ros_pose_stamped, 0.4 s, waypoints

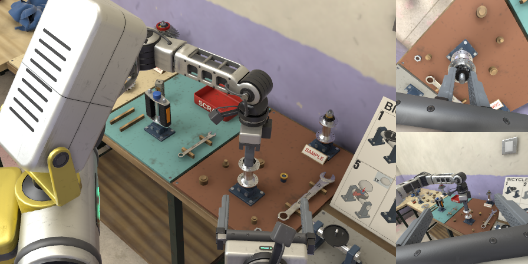R 373 -93 391, 25 97 -8, 97 -24 3, 110. L 451 281 128, 0 0 -100, 31 95 0, 23. Base. Camera 188 -624 1035, 11 74 -66, 99 -16 -1
right_pose: {position: {x: 0.3726, y: -0.0925, z: 0.3911}, orientation: {x: -0.574, y: -0.460, z: -0.541, w: 0.408}}
right_gripper: {position: 0.1100}
left_pose: {position: {x: 0.4506, y: 0.2807, z: 0.1280}, orientation: {x: 0.158, y: 0.987, z: 0.001, w: 0.000}}
left_gripper: {position: 0.0227}
base: {forward: 0.0000, left: 0.0000, turn_left: 0.000}

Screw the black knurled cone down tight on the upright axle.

right_pose: {position: {x: 0.3726, y: -0.0926, z: 0.3912}, orientation: {x: -0.574, y: -0.460, z: -0.541, w: 0.408}}
left_pose: {position: {x: 0.4506, y: 0.2807, z: 0.1284}, orientation: {x: 0.259, y: 0.966, z: 0.001, w: 0.000}}
left_gripper: {position: 0.0188}
base: {forward: -0.0005, left: 0.0000, turn_left: 0.000}
